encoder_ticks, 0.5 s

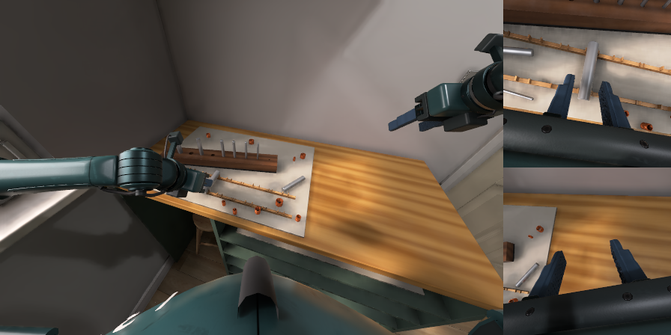R joints 121 79 -97 120 -99 78 42, 471 -351 233, 64 -1 -77, 0 -100 1, 60. L joints 89 58 -97 135 -133 67 69, 443 154 64, 61 -19 -77, -30 -95 0, 34. Torso joints 265. Base. Head 1 42. Camera 113 2 418, 74 2 -67, 3 -100 0
3428,2949,946,3412,918,2935,2522,60,3064,2707,942,3582,539,2809,2833,34,265,0,0,2048,2065,2526

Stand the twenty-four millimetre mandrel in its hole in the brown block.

3428,2949,946,3412,918,2935,2522,60,3004,2652,927,3501,472,2771,2844,34,265,0,0,2048,2065,2526
